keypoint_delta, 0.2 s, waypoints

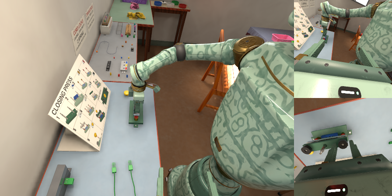R 10 611 567, 0 100 0, 8 0 -100, 40. L 139 424 160, 10 18 98, 99 -10 -9, 110. Base. Camera 738, 7 70 72, 100 -10 0

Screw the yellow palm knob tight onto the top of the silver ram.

R499484500500499500501499500 L500500500500500500500500500 B500500500
